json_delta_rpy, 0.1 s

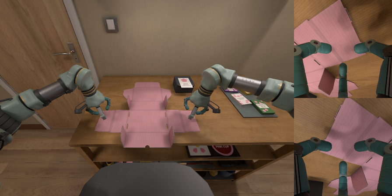R 514 -246 46, 0 14 -99, 1 99 14, 48, tips 0 -32 133, 28 16 133, -28 16 133. L 517 232 46, 0 -14 -99, 1 99 -14, 48, tips 0 32 132, 28 -16 132, -28 -16 133. Base. Head -1 42. Camera 110 -1 530, 74 -1 -67, -1 -100 0

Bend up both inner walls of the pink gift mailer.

{"right": {"position": {"x": -1.8, "y": -2.1, "z": -2.1}}, "left": {"position": {"x": -1.7, "y": 2.2, "z": -2.6}, "rotation": {"roll": 0.4, "pitch": -0.1, "yaw": 0.0}}}
